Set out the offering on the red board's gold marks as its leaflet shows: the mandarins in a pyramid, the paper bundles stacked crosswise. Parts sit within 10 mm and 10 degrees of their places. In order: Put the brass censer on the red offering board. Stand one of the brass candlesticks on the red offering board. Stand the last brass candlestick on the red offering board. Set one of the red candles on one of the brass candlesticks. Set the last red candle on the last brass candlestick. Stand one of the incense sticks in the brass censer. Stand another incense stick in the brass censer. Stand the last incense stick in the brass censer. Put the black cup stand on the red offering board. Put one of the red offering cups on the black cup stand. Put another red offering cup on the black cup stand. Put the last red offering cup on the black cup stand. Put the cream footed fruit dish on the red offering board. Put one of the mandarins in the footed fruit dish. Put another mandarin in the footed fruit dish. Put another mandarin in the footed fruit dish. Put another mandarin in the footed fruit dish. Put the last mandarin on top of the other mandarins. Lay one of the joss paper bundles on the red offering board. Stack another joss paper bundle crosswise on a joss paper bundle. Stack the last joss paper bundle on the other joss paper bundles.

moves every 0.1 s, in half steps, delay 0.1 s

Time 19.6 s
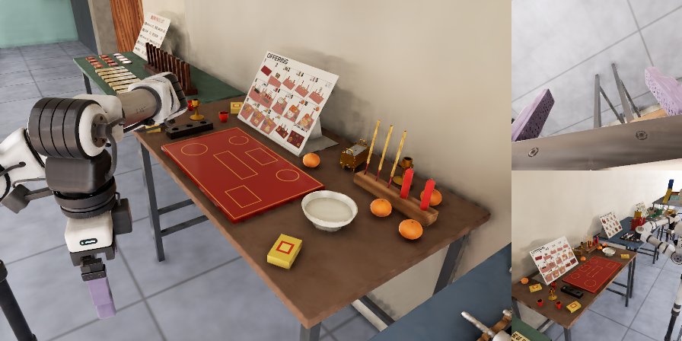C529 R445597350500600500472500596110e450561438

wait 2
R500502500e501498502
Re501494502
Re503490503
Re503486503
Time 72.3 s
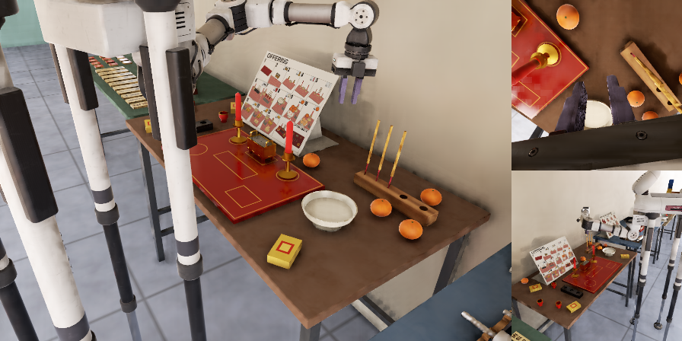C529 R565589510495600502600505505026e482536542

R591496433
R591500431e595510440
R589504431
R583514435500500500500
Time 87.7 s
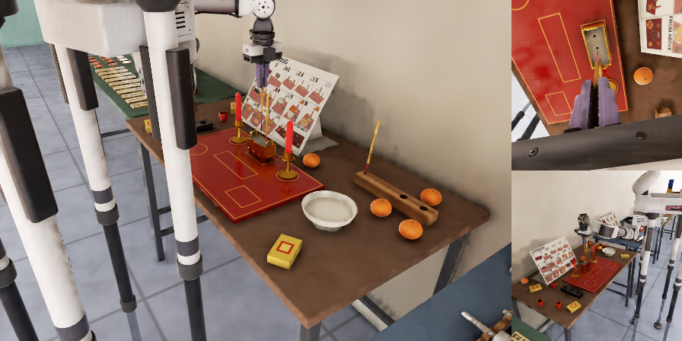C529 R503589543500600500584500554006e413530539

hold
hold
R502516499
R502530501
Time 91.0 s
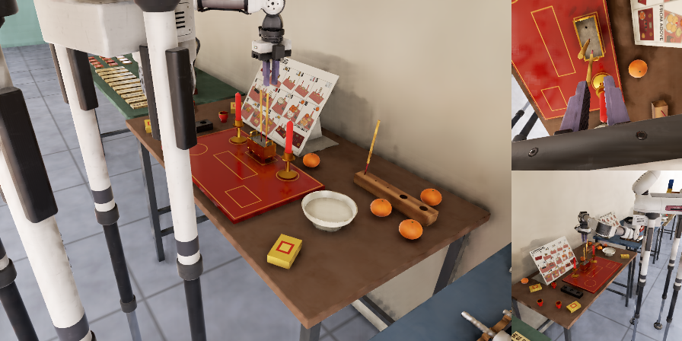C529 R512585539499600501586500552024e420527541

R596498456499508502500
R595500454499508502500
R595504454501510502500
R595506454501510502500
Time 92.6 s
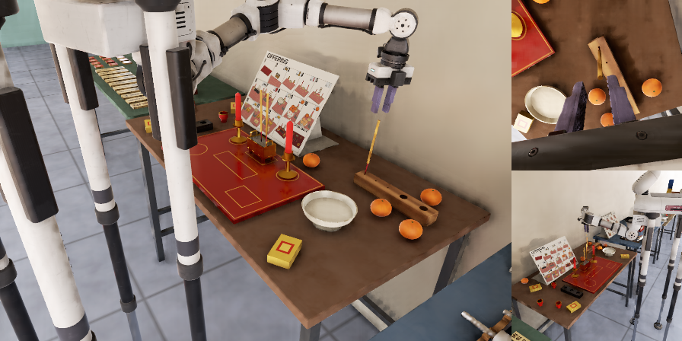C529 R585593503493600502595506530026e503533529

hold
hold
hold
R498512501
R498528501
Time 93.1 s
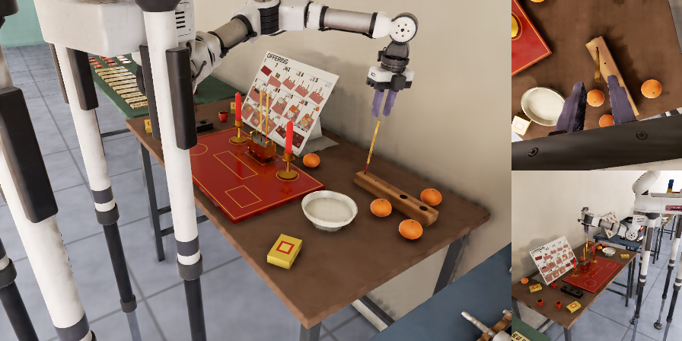C529 R585595503493600502595506530026e503534529

R497548503
R497562503
R496564501
R496556499500500500474
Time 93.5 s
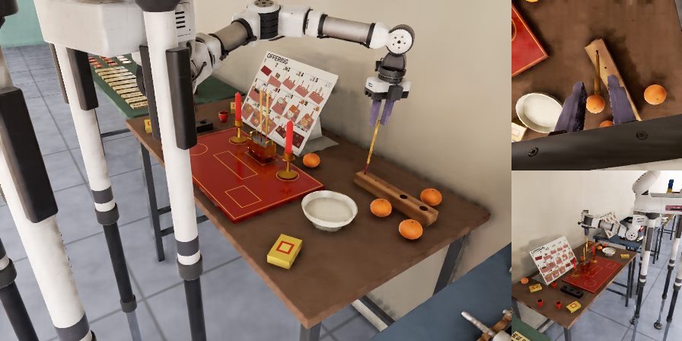C529 R585604504493600502595506531026e503538530

R496542499
R498528501
R500514500
hold
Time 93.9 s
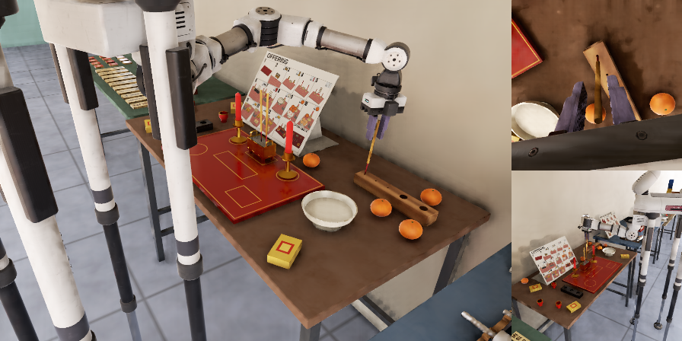C529 R584613504493600502595506531020e504542531

hold
hold
hold
R500482500
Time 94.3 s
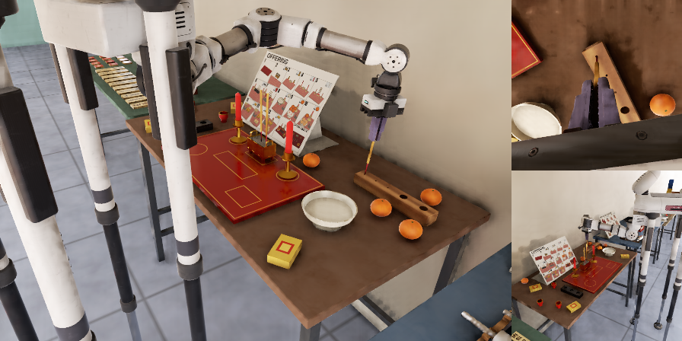C529 R584614504494600502595506531006e504543531

R500464500
R500444500
R501432502
R500418508
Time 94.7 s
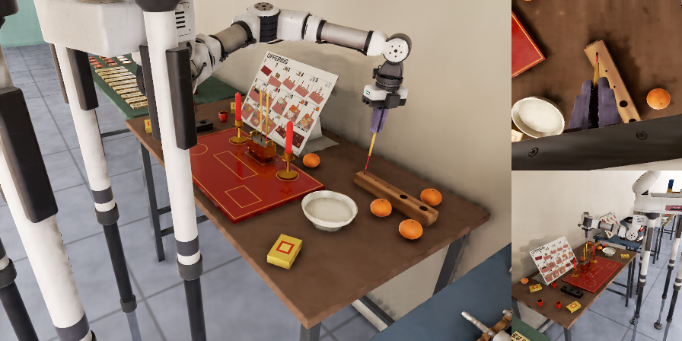C529 R584605504494600502595506531006e503539531

R498408515
R491406527499500498500
R486414539
R482428553
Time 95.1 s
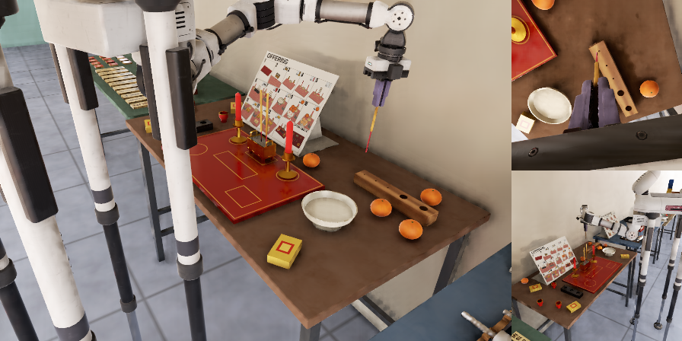C529 R583586508494600502595505530006e500531530

R477440565
R472452577499500498500
R468464584
R463476591
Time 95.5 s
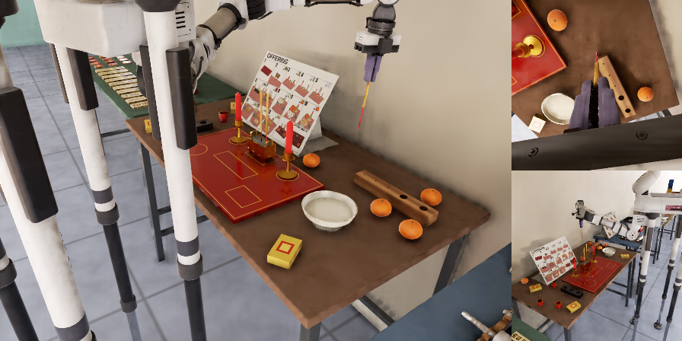C529 R578575522495600501595504530006e493525533

R461484596
R452488597
R446488590499500498500
R437490580e436504524
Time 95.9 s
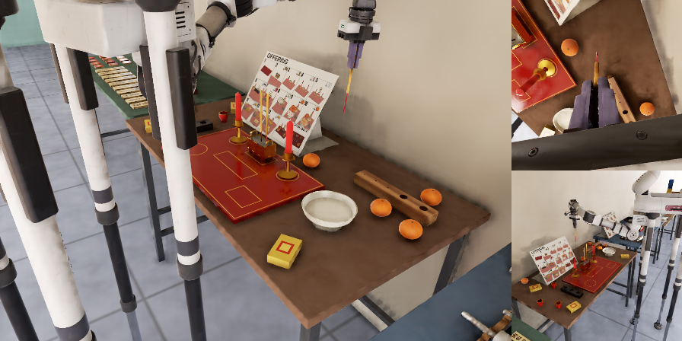C529 R569571542496600501595504530006e484524537

R428490568e429502522
R421490551502500499500e422496520
R415488536
R408488520499500498500
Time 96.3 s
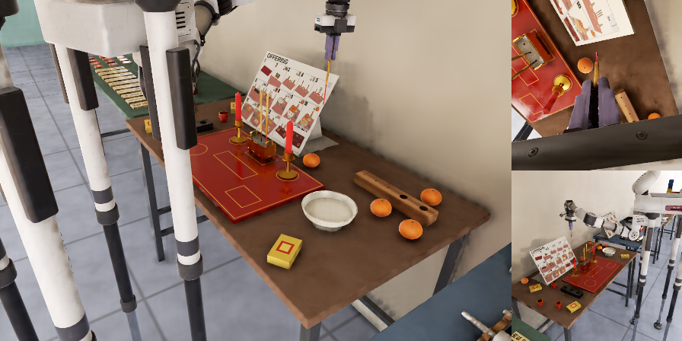C529 R554569555497600502595502530006e469524542

R403490509
R398490493
R396492484
R393496476500500500500
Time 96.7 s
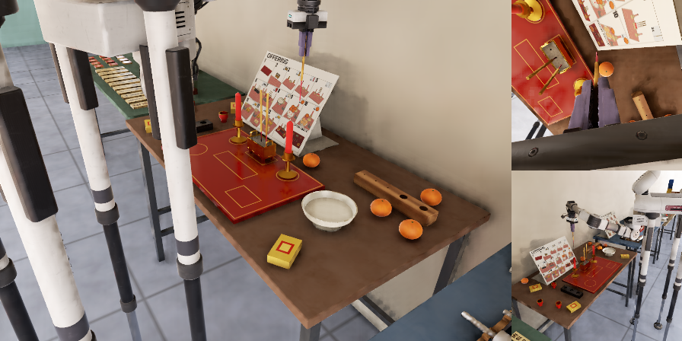C529 R533567556498600502595501530006e449522544

R395504474
R401516474498500499500
R410530475e405526481
R426546479
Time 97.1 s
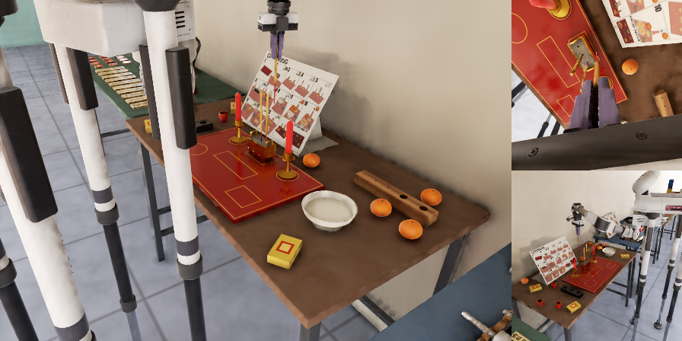C529 R512569552500600502595500530006e426521540

R442560485
R460572491500500500500
R476576494
R489566497
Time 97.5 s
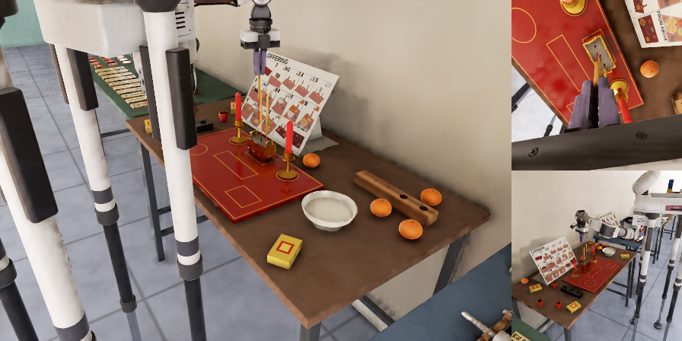C529 R500582549500600501595500530006e412528538

R496548499
R500526500
hold
hold
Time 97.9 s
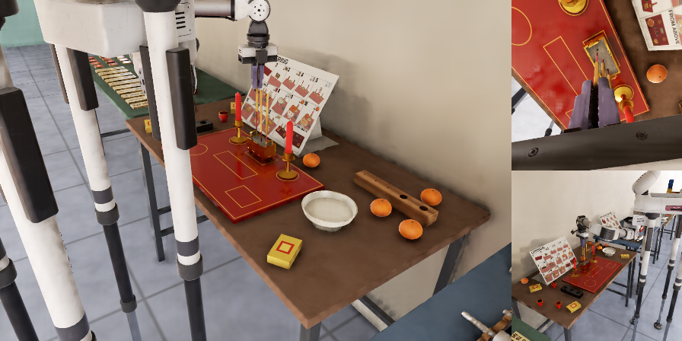C529 R500591549500600501595500530006e410533538

hold
R500516500
R501530498
R501534498
R502528499
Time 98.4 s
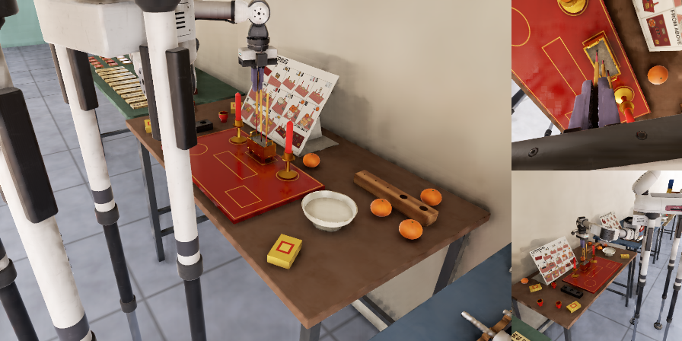C529 R500594549500600501595500530006e410534539

R500520500
R500514500
R500508500
hold
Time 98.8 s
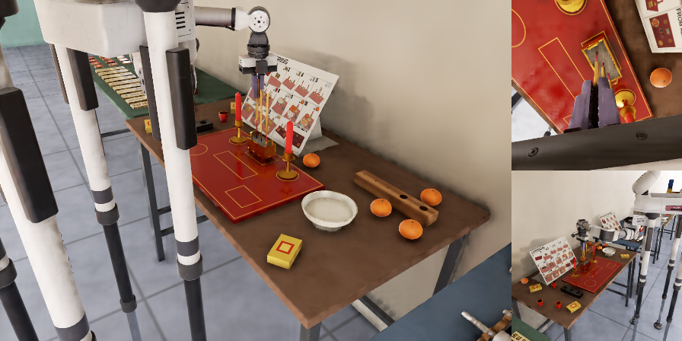C529 R500598549500600501595500530006e410536539

hold
hold
R500512500
R500524500
R500534500
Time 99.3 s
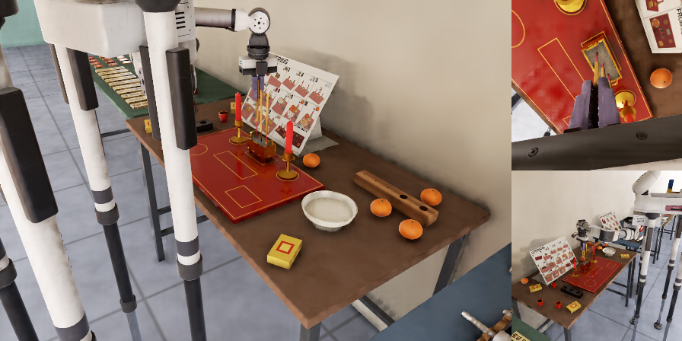C529 R500599549500600502595500530006e410537540

R500534500499500498512
R500524500
R500510500
hold
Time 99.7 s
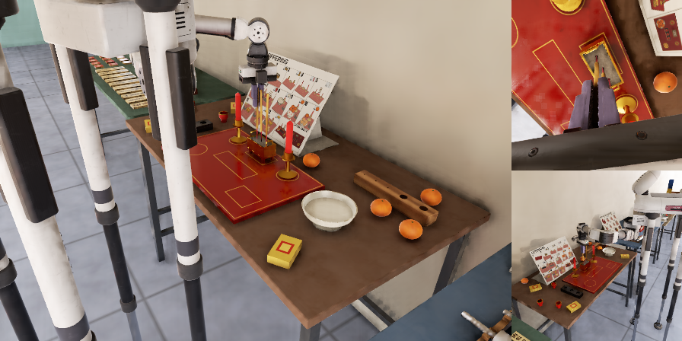C529 R500606549500600501595499530006e410540540

R500502500
hold
R500500500
hold
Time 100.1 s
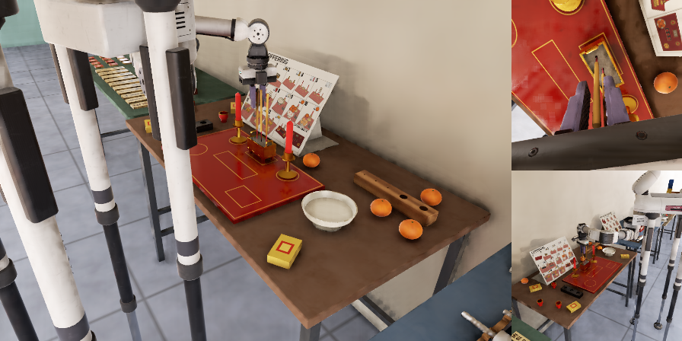C529 R500606549500600501595499530018e410540540

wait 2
R500480500
R500458500e503486497
R500430500e500474494
R498416501e499466490
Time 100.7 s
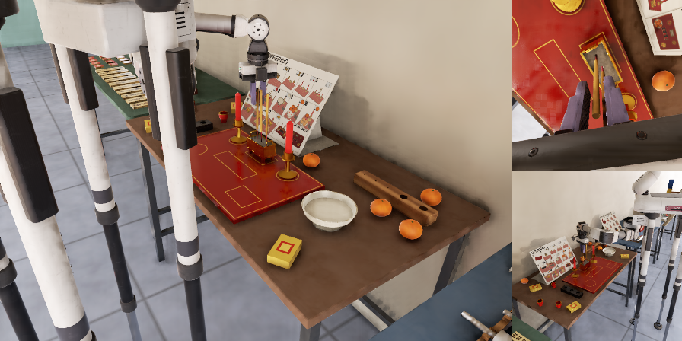C529 R500602549500600501595499530018e410538540

R488424508500504500500
R472444520499510502540
R448472537498520501540
R432496552500530500540
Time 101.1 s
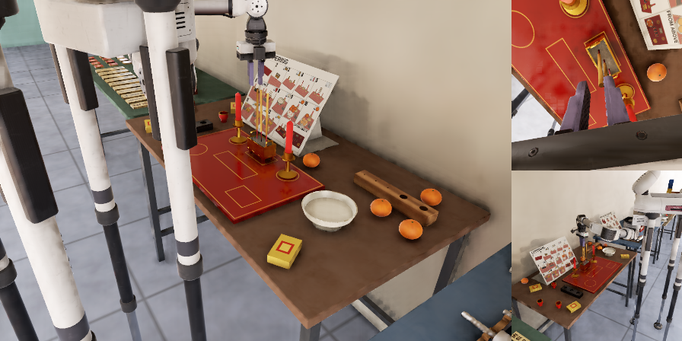C529 R497587550500600501596500527018e408532537

R419514560500536500540
R419524560500540500540
R421532558500540500536
R423538557501538502500
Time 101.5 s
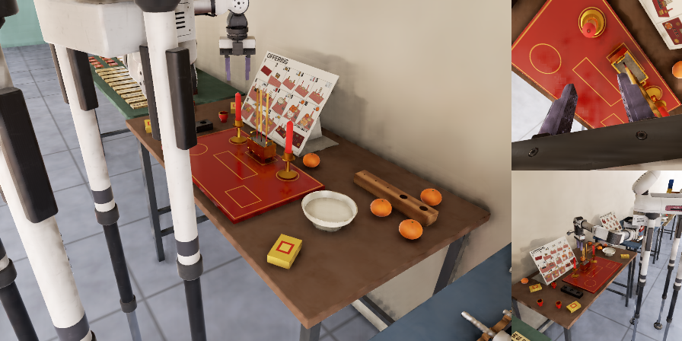C529 R482588562501600501600499503057e397538532

R426546556501538502500
R428552554500538500500
R431556551500538500500
R433560550500538500500
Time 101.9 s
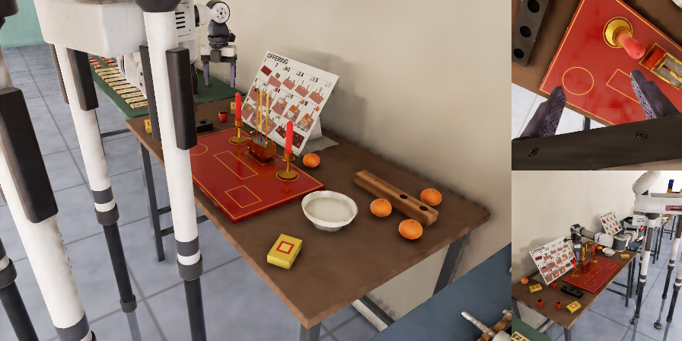C529 R466598574500600500597500475078e389546527

R437564549502538499500e482546486
R436566547502538499500
R440570544501538502500
R442572543501538502500
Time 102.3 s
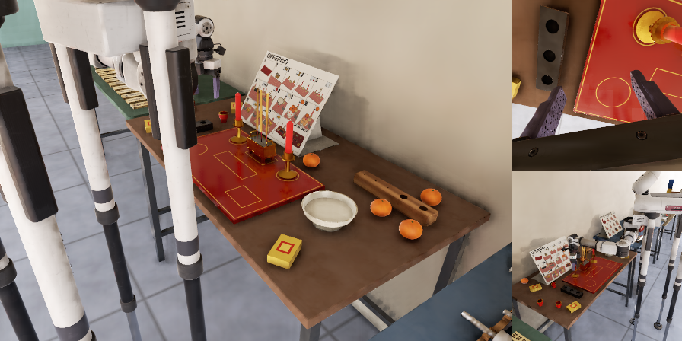C529 R452611585501600500586499449078e385555524

R444574543500538500500
R445576542500538500500
R451580539502538499500
R457578533502534499500
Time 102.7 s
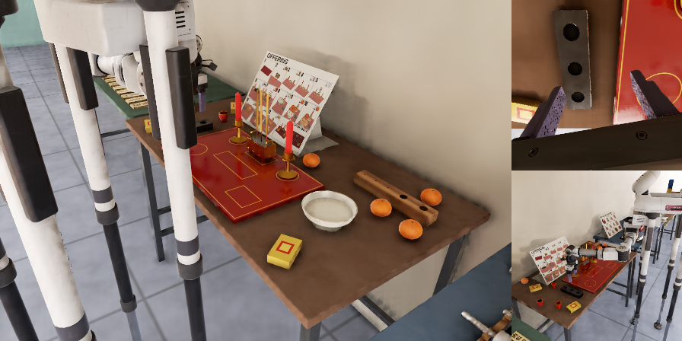C529 R440627594500600500569499428078e384562523

R471566521502522501500
R486548510501510502500
R497526503
hold
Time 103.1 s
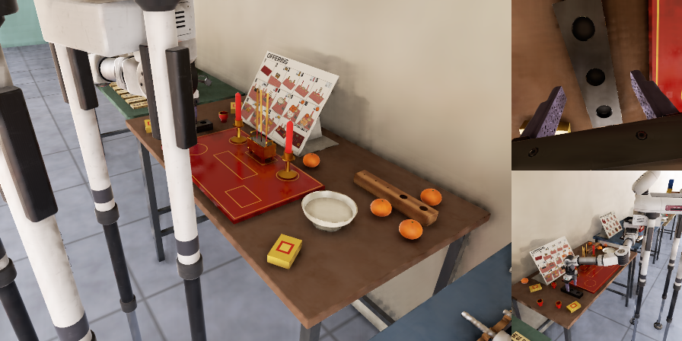C529 R434641599500600500556500417078e386568524

R500500500502500499500
hold
hold
R500510500
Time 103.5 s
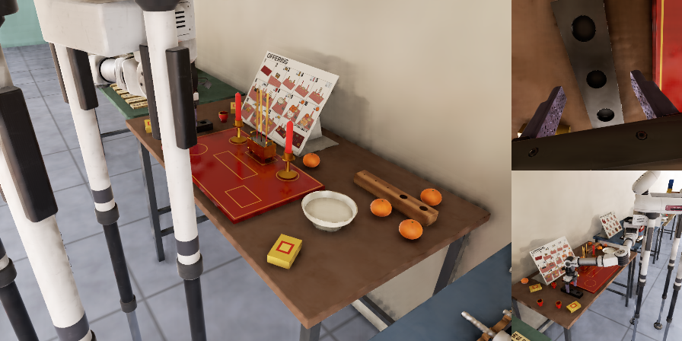C529 R434642599500600501556501417078e385569524

R500520500
R500530500
R500534500500500500460
R500532500500500500460
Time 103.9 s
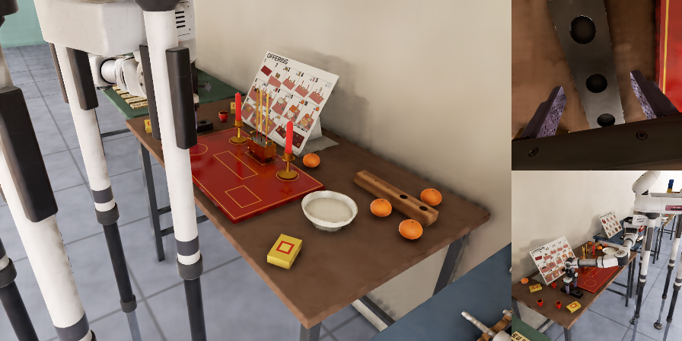C529 R434645599500600501556501417078e386571524

R500524500500500500460
hold
hold
R500500500500500500460
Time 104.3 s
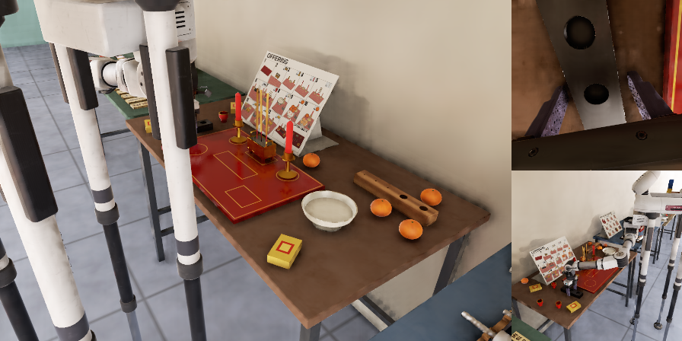C529 R434650599500600501556500417064e387573524

R500500500500500500460
R500500500500500500490
R500500500500500500490
R500500500500500500490
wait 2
R500486500
R502470499
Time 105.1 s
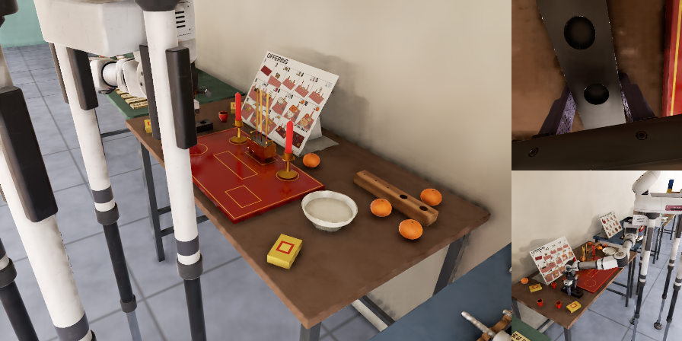C529 R434650599500600501556500417050e387573524

R509458487500492500500e490488493
R519456472500484500500
R530464458500474500500
R536472450500466500500
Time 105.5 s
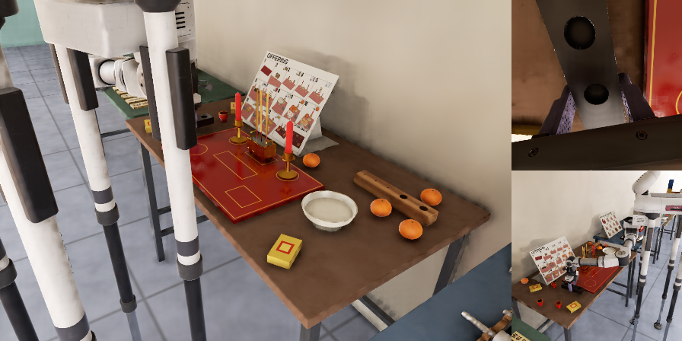C529 R436642595500600501562501421050e385571522

R538482444500462500500
R538486444499464498500
R540488443498464499500
R540490443498462501500
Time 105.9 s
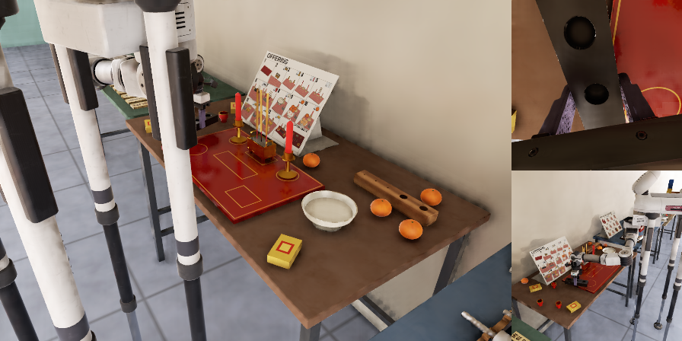C529 R444638583500600501580500440050e382569519

R540492441500462500500
R538494442500464500500
R540494441499464498500
R540494443500462500500e501516498
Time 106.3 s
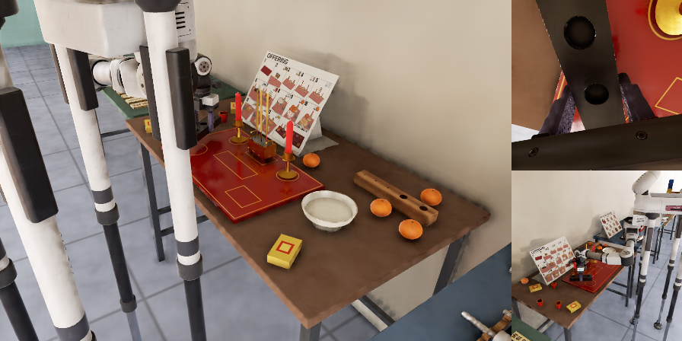C529 R452637571500600501593500464050e380570518

R540494443500462500500
R540494443498464501500
R540494441498464501500
R540494441500462500500
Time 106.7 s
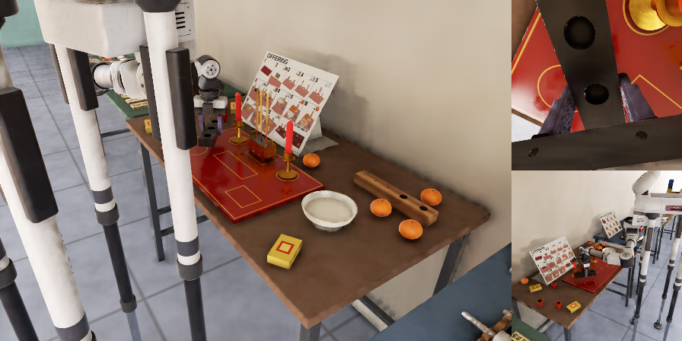C529 R461636559500600501600500491050e380573517

R540496443499462498500
R540496443499464498500
R540498443500464500500
R540498441500462500500e523526514
